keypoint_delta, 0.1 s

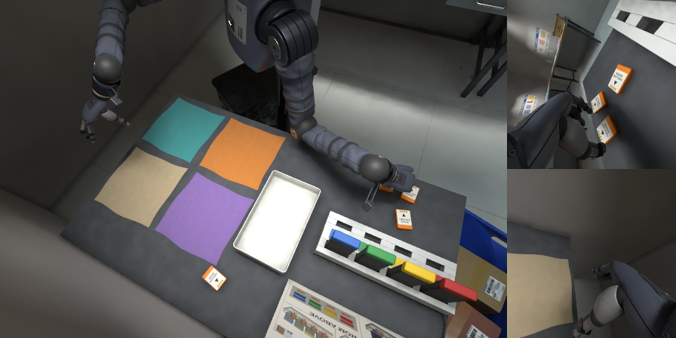R -513 691 531, 0 100 0, -88 0 -48, 96, tips 15 -12 123, 21 106 124, 4 106 125, -13 107 122, -28 104 102. L 399 823 380, 14 89 44, -95 -1 33, 40, tips 15 -9 125, 16 -84 126, 6 -44 74, -10 -40 66, -21 -39 60. Base. Camera 891, -5 88 48, 100 6 0

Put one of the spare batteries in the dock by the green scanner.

R500500500 L501506500506496505498495509t500500500i500500500m500500501r500500501l500500500 B500500500
